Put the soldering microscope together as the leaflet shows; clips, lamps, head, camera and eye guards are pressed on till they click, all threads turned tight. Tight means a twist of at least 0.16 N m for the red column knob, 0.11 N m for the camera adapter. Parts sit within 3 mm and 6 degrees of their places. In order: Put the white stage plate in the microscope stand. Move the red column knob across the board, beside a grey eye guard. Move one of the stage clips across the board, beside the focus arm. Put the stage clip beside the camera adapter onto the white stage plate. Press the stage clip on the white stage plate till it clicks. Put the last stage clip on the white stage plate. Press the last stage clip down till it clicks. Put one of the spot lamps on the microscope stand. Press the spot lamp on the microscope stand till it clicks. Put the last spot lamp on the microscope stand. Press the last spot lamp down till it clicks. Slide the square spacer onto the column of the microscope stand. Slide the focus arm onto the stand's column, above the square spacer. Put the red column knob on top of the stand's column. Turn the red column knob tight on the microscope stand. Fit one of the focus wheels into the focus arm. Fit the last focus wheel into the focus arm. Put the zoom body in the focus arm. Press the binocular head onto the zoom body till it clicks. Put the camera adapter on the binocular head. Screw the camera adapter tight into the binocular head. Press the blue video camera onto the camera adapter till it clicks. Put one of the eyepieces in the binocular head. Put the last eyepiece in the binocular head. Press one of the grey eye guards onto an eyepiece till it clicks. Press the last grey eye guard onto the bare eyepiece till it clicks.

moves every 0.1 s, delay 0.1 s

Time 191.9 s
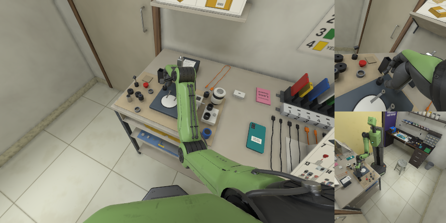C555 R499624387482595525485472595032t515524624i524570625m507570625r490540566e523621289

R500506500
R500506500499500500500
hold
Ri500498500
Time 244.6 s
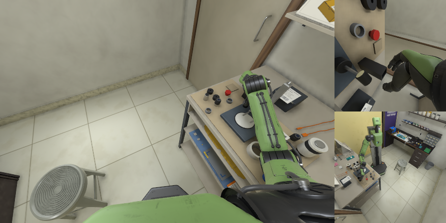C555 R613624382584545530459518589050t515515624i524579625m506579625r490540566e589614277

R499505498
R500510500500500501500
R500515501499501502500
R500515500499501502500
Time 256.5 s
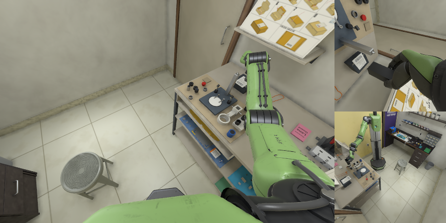C555 R618616414582546534455516588029t515524625i523568625m507566625r490543555e576597305

R480509522500494500500
R485511513500495499500
R491509507
R495506503
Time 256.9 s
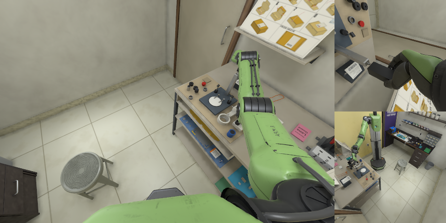C555 R610620422580545540448517584029t515524625i523568625m507566625r490543555e569590313

hold
R499501500500500500500
hold
hold
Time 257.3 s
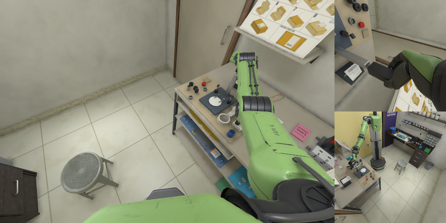C555 R610621423579546541448517583029t515524625i523568625m507566625r490543555e568590314

R499499501
R499500502
hold
R499500501500500500500
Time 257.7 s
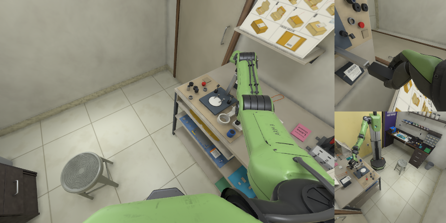C555 R610621423579546541447517583029t515524625i523568625m507566625r490543555e568589314

R499501500
R500503500
R500504500
R500504500
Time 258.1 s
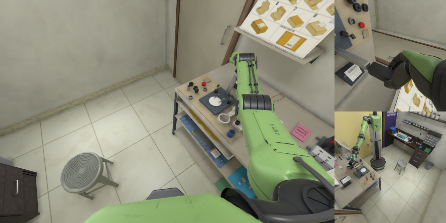C555 R610622424579546541447517583029t515524625i523568625m507566625r490543555e568588314

R499505500
R499505500
R500504500500500500500
R500505500
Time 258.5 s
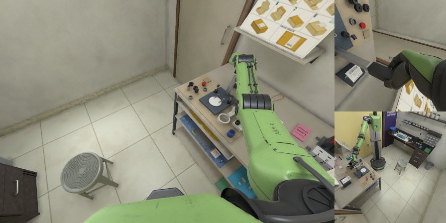C555 R609624423579546541447517583029t515524625i523568625m507566625r490543555e568588315

R499505500t501515496i500492498
R499505499
R500505499500500500500
R500505500
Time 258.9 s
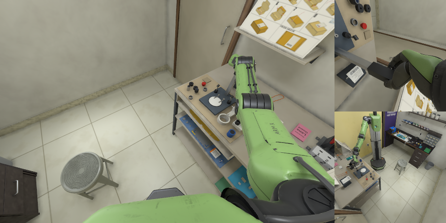C555 R610627423579546541447516583029t515524624i524568625m507566625r490543555e568588315

R500504500
R500505500
R499505500
R499504500500500500500
